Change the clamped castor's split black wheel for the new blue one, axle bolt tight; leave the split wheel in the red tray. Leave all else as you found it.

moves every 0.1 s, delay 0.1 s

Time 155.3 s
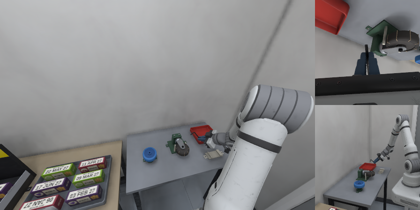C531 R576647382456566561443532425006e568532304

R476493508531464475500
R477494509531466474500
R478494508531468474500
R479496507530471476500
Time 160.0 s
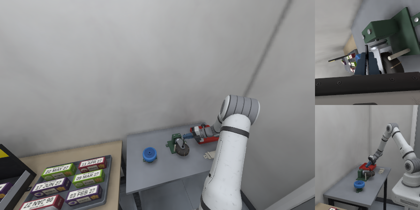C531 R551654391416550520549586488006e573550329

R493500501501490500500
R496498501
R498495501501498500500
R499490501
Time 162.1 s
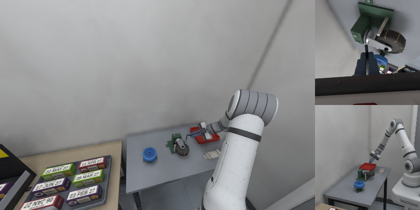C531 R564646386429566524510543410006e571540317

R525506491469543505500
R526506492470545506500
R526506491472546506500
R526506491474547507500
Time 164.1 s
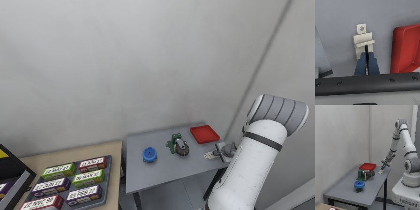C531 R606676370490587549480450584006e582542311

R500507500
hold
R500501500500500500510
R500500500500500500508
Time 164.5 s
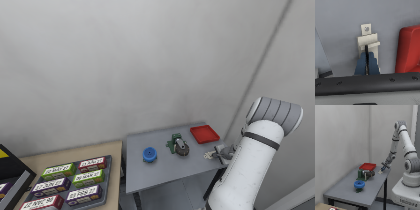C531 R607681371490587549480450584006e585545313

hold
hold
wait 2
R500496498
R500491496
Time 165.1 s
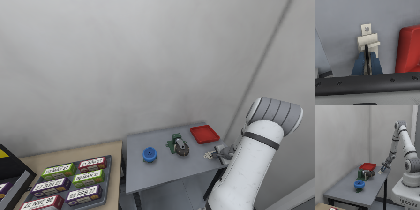C531 R607681371490587549480450584014e585545314

R501479493
R501468491
R498455494499499499500
R493449498499495497510
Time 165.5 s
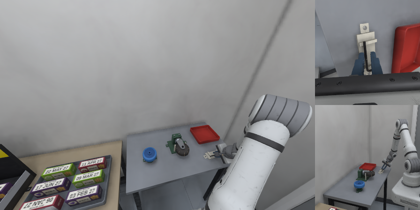C531 R607673368490587549480450584014e581540308

R483455502497486492500
R471468504495476487500
R460482506493466483500
R452491507492459480500
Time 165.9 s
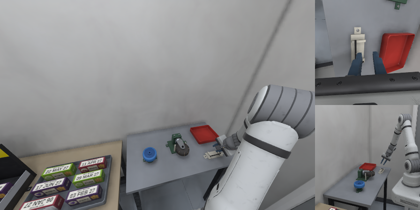C531 R601655369491589544460456580024e567530299

R448495506491454480500
R447497507490452482500
R447497507490451484500
R447498507489450486500
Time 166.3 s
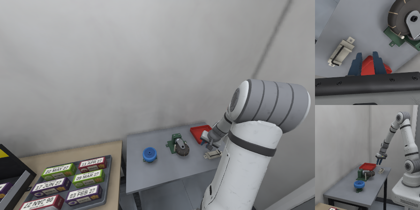C531 R580652371495596527411483542024e555526299

R446497506489449489500
R448497506488450492500
R454500505489456495500
R463504505491465497500
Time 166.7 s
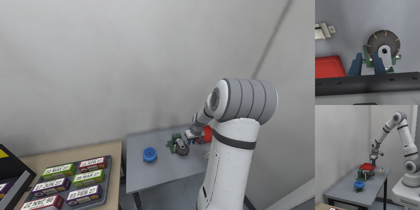C531 R558651374499600509404501473024e546527304

R478507503495480499500
R492508501498492500500
R500506499
hold
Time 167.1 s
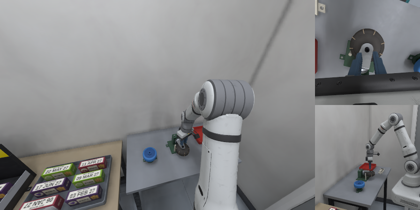C531 R548653376501600500418500443024e542529309

hold
hold
R500503500
R500507500
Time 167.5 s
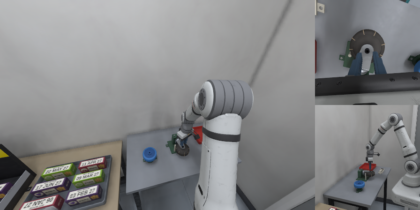C531 R548654376500600500418500443024e542529310

R500513500
R501517501500501500500
R501516500
R501511500500500500477
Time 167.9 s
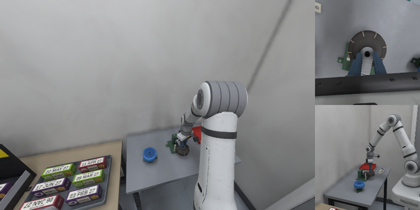C531 R548660376500600500417500444024e542531313

hold
R500501500
hold
hold
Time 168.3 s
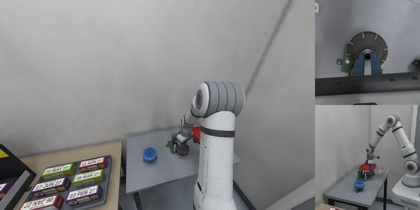C531 R549662376500600500418500443013e543532315

hold
R500500501500497500500
R500500501500477500500
R500500501501455500500
R500500501501442500500
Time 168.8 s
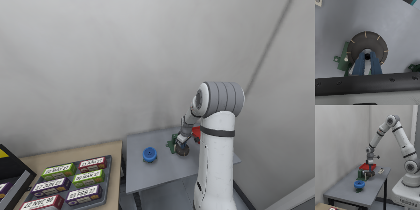C531 R548662376500600499431500428012e542532315

R500500500500440500500
R500500500500440500500
R500500500500440500500
R500500500500440500500
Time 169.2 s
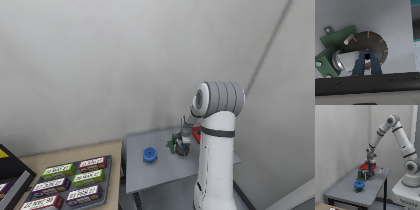C531 R548662376500600500508500400012e542532315

R500500500500440500500
R500500500500440500500
R500500500500440500500
R500500500500440500500
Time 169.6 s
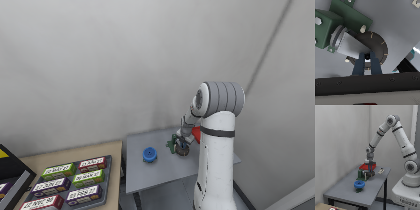C531 R548662376500600500580500441012e543532315

R500500500500440500500
R500500499500440500500
R501500499500440500500
R501500499500440500500
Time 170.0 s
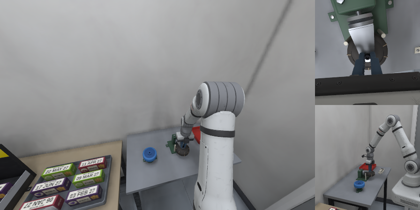C531 R548662376500600500598500521012e543532315

R501500499500441500500
R501500499500441500500
R501500500500440500500
R501500500500440500500
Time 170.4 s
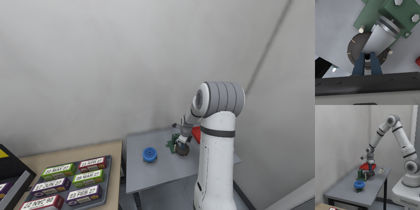C531 R548662376500600500549500587012e543532315

R501500500500440500500
R501500500500440500500
R501500500501440500500
R501500500501440500500
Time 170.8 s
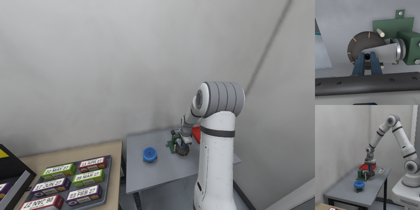C531 R548662376500600499467500594012e543532315

R501500500501444500500
R501500500500464500500
R501500501500485500500
hold
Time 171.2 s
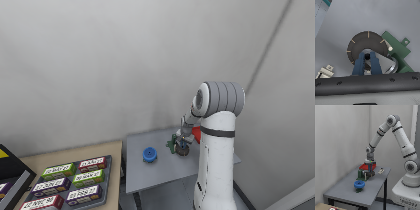C531 R548662376499600500417500556012e543532315

hold
R501500501500501499510
R501500501501501499507
hold
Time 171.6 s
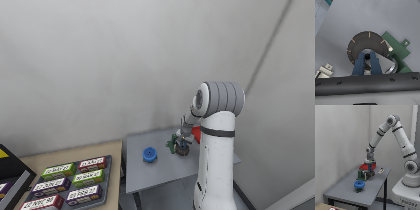C531 R548662376500600499417500555012e543532315

hold
R500500499500504500500
R500500499500524500500
R500500500500545500500
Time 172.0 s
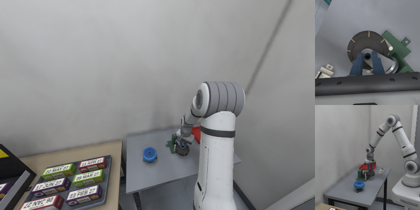C531 R549662376500600500419500559019e543532315

R500500500500557500500
R500500500500560500500
R500500500500560501500
R500499500500560501500
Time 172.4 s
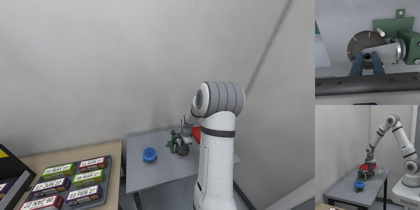C531 R549662376500600500486500599019e542532315

R500500500499560500500
R500500500499560500500
R500500500500560500500
R500499500500560500500
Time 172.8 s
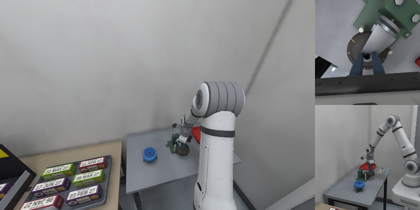C531 R549662376500600500565500576019e543532315

R500500499500560500500
R500500500499560500500
R500500500499559500500
R500500500500559500500
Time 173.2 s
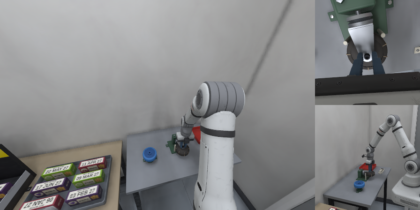C531 R549662376500600500600500501019e543532315

R500500500500560500500
R500500500500560500500
R500500500500560500500
R500500500500560500500
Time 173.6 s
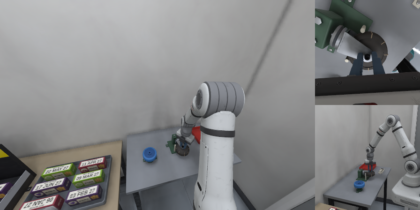C531 R549662376500600500567500426019e543532315

R500499500500560500500
R500499500500560500500
R500500500500560500500
R500500500500560500500
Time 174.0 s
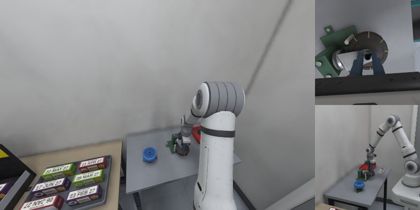C531 R549662376500600500488500401019e543532315

R500500500500560500500
R500500500500556500481
R500500499500536500500
R500500499500514500500
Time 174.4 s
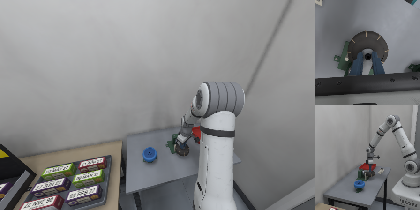C531 R549662376500600500420500440016e543532315

hold
R500500500500496500500
R500500500500476500500
R500500500500455500500
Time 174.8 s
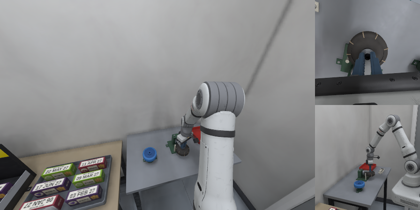C531 R548662376500600500420500440012e543532315

R500500500500443500500
R500500500500440500500
R500500500501440500500
R500500500501440500500
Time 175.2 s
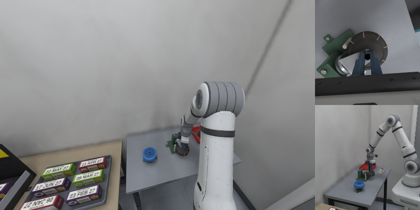C531 R548662376500600500487500401012e543532315

R500499500500440500500
R500499500500440500500
R500499500500440500500
R500500500500440500500
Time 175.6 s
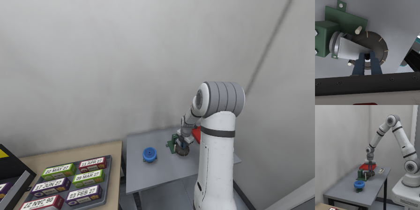C531 R548662376500600500566500425012e543532315

R500500500500440500500
R500500500500441500500
R501500500500441500500
R501500500500440500500
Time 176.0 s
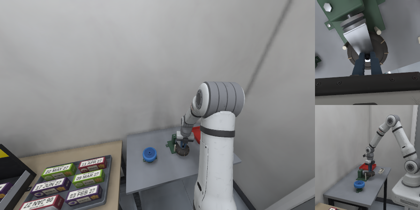C531 R548662376500600500600500500012e543532315

R501500500500440500500
R501500500500440500500
R501499500501440500500
R501499500501440500500
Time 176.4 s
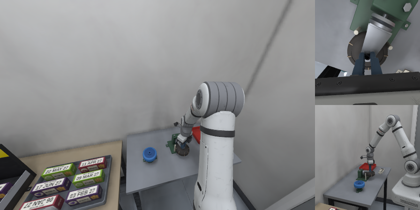C531 R548662376500600500566500575012e543532315

R501499500500440500500
R501499500500440500500
R501500500501440500500
R501500500501440500500
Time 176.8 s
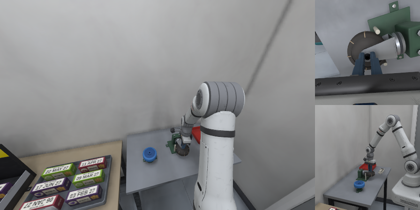C531 R548662376499600499487500599012e543532315

R501500500501440500500
R501500500500444500500
R501500500500464500500
hold
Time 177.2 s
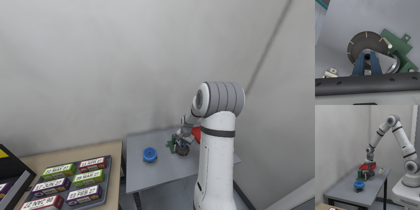C531 R548662376499600499420500560012e543532315

R501500500501498500500
hold
hold
R501500500500500499510
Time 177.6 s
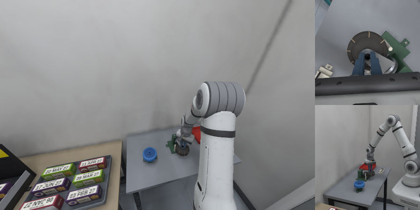C531 R548662376499600500417499556012e543532315

R501500500500500499507
hold
hold
R500499500500504500500
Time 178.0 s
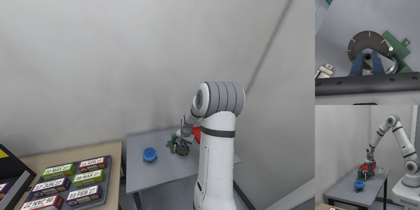C531 R549662376500600500417500555019e542532315

R500499500500524500500
R500500500500545500500
R500500500500557500500
R500500500500560500500
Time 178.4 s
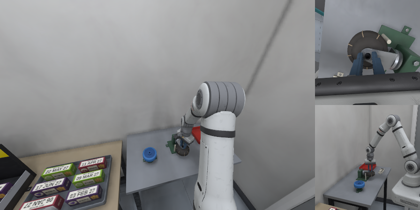C531 R549662376500600500446500584019e543532315

R500500500500560500500
R500500500500560500500
R500500500500560500500
R500500500500560500500
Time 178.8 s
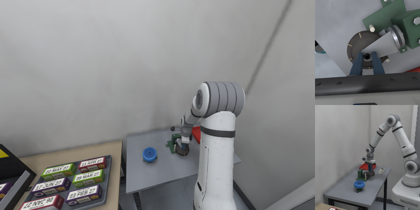C531 R549662376500600500528500596019e543532315

R500500500500560500500
R500500500500560500500
R500500500500560501500
R500500500500560501500
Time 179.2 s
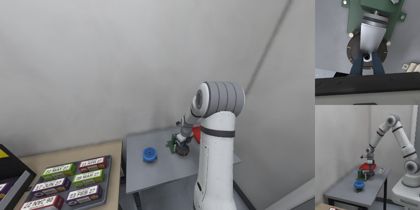C531 R549662376500600500591500542019e542532315

R500500499499560500500
R500500500499559500500
R499499500500559500500
R500499500500560500500
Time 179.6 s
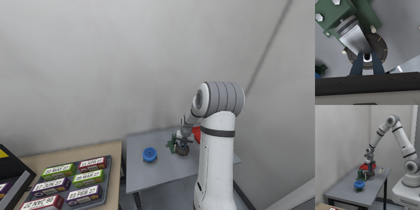C531 R549662376500600500592500460019e543532315

R500500499500560500500
R500500500500560500500
R500500500500560500500
R500500500500560500500
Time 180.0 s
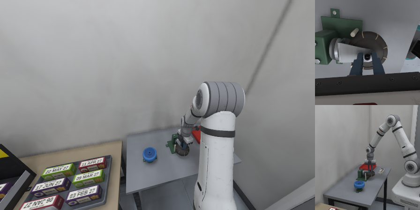C531 R548662376500600500530500405019e543532315

R500500500500560500500
R500500500500560500500
R500499500500560500500
R500500500500556500481
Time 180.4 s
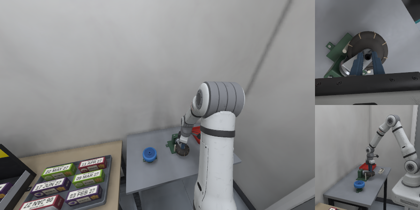C531 R549662376500600500448500414019e543532315

R500500500500536500500
R500500500500514500500
hold
R501499500500500500500
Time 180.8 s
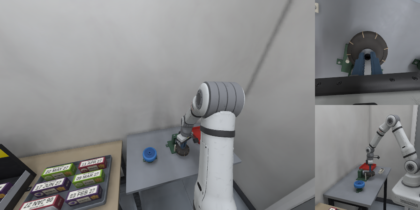C531 R548662376500600500417500444012e543532315

hold
R501499500500496500500
R501499500500476500500
R501499500500455500500
R501499500501442500500
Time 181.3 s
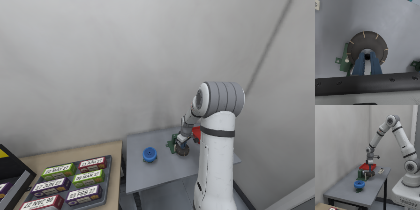C531 R548662376500600500425499434012e543532315

R501499500501439500500
R501499500500439500500
R501499500500439500500
R501499500500439500500
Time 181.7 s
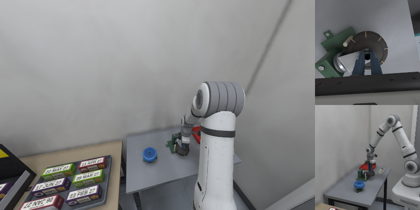C531 R548662376500600500497500400012e543532315

R501499500501440500500
R501499500501439500500
R501499500501439499500
R501499500500439499500
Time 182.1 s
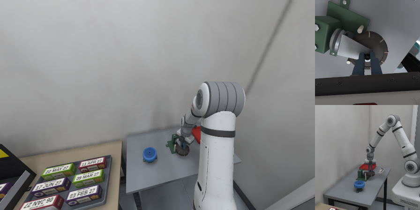C531 R548662376499600500573501432012e543532315

R501499500500440500500
R501499500500440500500
R501499500501440500500
R501499500501439500500
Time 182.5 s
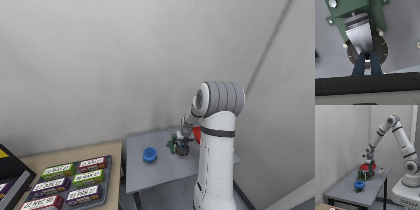C531 R548662376499600500600501510012e543532315

R501499500500439499500
R501499500500440499500
R501499500501440500500
R501499500501440500500
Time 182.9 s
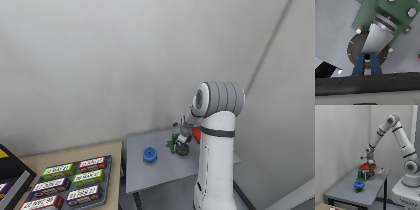C531 R548662376500600499558501581012e543532315

R501499500501440500500
R501499500500440499500
R501499500500440499500
R501499500501439500500
